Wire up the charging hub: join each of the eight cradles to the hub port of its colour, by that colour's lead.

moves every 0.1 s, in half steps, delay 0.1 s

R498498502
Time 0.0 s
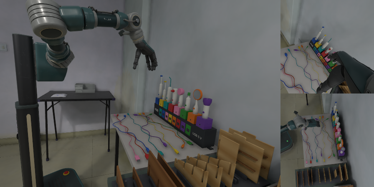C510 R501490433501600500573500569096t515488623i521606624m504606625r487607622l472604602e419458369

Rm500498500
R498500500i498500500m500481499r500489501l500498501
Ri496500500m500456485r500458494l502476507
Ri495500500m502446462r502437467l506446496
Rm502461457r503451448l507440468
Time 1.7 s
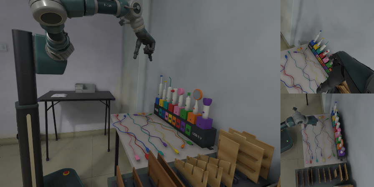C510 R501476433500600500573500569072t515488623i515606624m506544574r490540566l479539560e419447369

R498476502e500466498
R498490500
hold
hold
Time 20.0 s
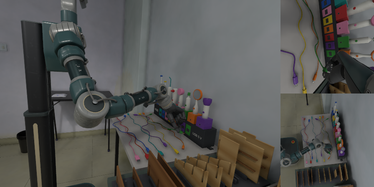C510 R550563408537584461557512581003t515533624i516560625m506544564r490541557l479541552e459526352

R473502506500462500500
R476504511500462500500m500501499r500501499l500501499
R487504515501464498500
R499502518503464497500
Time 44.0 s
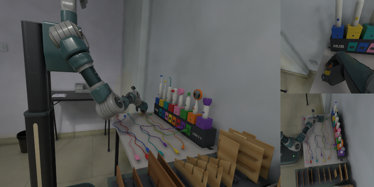C510 R503573512477576561596506528015t515525625i515568626m506543574r490540566l478539560e467535395

R497502511497496511500
R496514505498498506500
R497520503
R498520501
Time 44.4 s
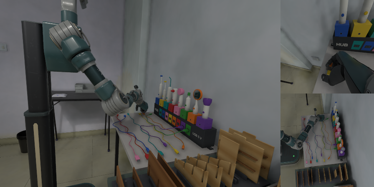C510 R502574515468575559594516530015t515525625i515568626m506543574r490540566l478539560e471533398

R500514500
R508508502
R519502508
R524500509i500501500
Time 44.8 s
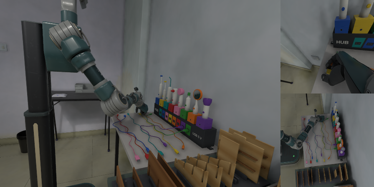C510 R504577515468574559594516530015t515525625i515567626m506543574r490540566l478539560e471532400

R520498508
R507488498500502494500
R493480488503502489500
R484484476505504483500
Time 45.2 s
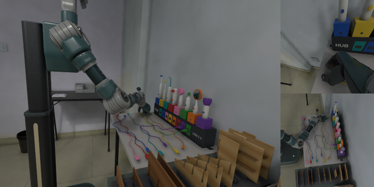C510 R507575516471575559594513530015t515525625i515568626m506543574r490540566l478539560e471532399

R483488472506506479500
R485496475506506481500
R489498482504504487500
R494500492502502492500
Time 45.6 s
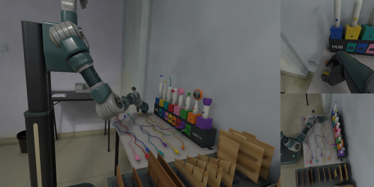C510 R505573510482576563596500527015t515525625i515568626m506543574r490540566l478539560e466536393

hold
hold
hold
hold
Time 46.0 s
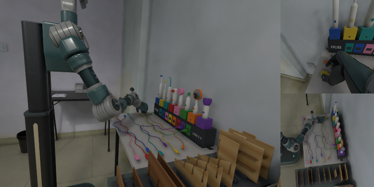C510 R505573509485576564597497526015t515525625i515568626m506543574r490540566l478539560e464537392

R496504501
R496508501e506496500
R498512501e506496500
R498512499e502498501
R498510501499498502500e498502501
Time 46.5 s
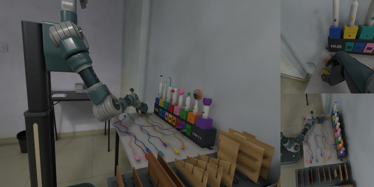C510 R505576509485576564597497526015t515525625i515568626m506543574r490540566l478539560e464537392

R498510501e497502503
R498510501500500500500e497502503
R498510501e499500502
R498508501
